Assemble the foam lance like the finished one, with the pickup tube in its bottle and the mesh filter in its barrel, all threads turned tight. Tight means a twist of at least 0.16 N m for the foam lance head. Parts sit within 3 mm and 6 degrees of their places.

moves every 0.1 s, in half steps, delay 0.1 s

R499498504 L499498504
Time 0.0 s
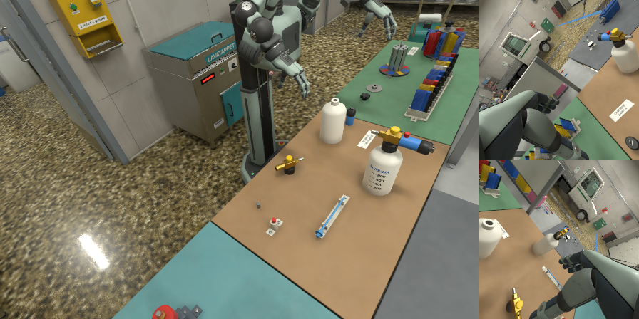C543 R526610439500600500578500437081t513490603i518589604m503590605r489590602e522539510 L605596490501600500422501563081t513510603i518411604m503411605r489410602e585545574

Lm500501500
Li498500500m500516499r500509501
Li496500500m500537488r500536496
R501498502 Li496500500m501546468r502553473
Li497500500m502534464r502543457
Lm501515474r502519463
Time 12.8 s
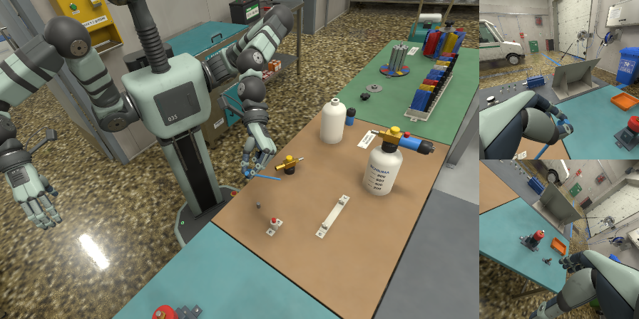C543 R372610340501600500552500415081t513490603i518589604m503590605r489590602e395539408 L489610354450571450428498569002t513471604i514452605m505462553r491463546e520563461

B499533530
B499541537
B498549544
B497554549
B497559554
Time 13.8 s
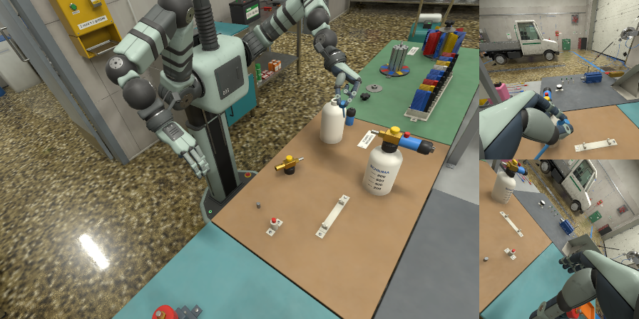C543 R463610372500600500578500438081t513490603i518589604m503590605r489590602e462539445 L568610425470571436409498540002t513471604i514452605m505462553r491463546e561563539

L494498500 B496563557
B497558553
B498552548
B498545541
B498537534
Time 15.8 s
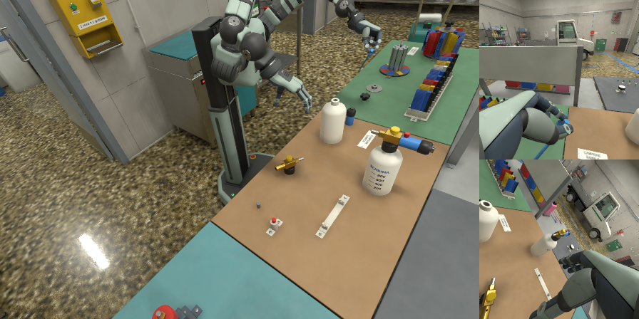C543 R521610416500600500592500461081t513490603i518589604m503590605r489590602e499539483 L606609493487566426401498516002t513471604i514452605m505462553r491463546e572565599

L461484452464502505500
L461482452464502505500
L459476455464504505500
L449476464465504507500
L439474470465502507500
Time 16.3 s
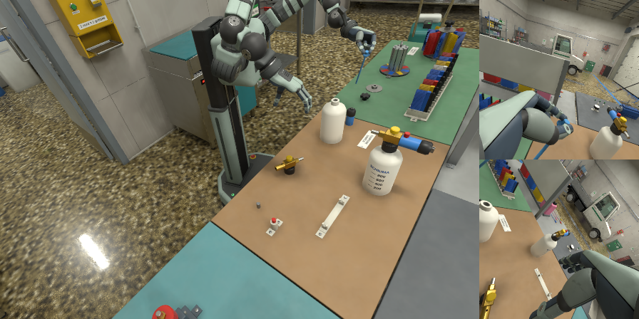C543 R521610416500600500592500461081t513490603i518589604m503590605r489590602e499539483 L595604479482538409402498519002t513471604i514452605m505462553r491463546e576571596

L431474474464502505500
L428476475466502505500
L429478479470502506500
L433480480472504505500e511526470
L451486486480502503500
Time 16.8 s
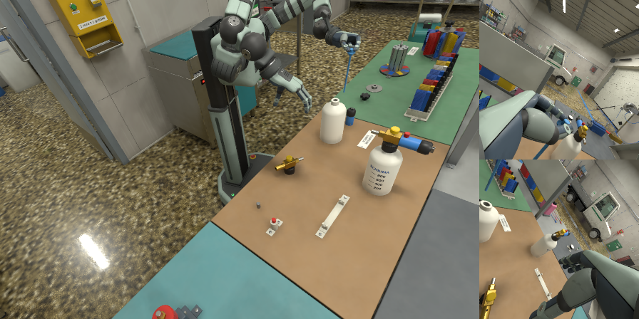C543 R521610416500600500592500461081t513490603i518589604m503590605r489590602e499539483 L577597472479509403402499521002t513471604i514452605m505462553r491463546e578576589

L469492492486500502500
L483492498
hold
hold
hold
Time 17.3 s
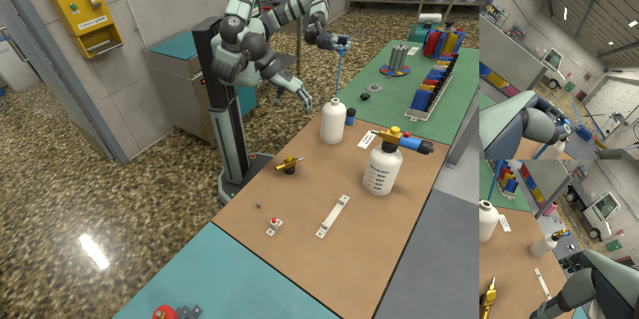C543 R521610416500600500592500461081t513490603i518589604m503590605r489590602e499539483 L571595470478500402402500522002t513471604i514452605m505462553r491463546e579578586

hold
hold
L501498502
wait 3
L497506503
L497512503502500499500
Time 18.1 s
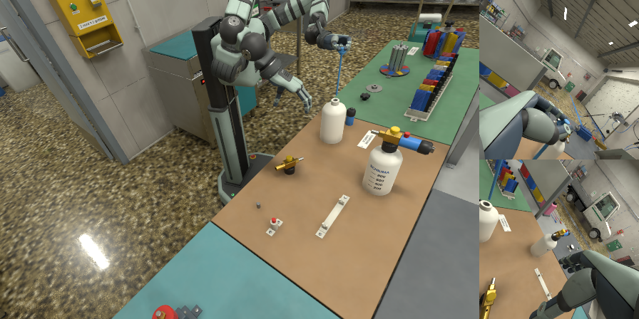C543 R521610416500600500592500461081t513490603i518589604m503590605r489590602e499539483 L572595470478500402402500522002t513471604i514452605m505462553r491463546e579578586

L497516503
L499516504
L499516504
L499518502
L497530503
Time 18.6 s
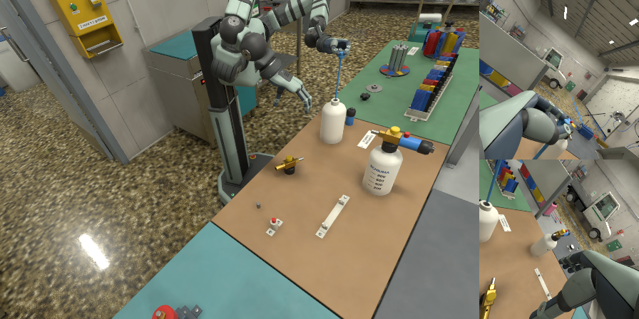C543 R521610416500600500592500461081t513490603i518589604m503590605r489590602e499539483 L572599471478501402402500522002t513471604i514452605m505462553r491463546e580580586

L499546502
L498568501
L498588501e515564469
L499598502e514574465
L499600502e509580463
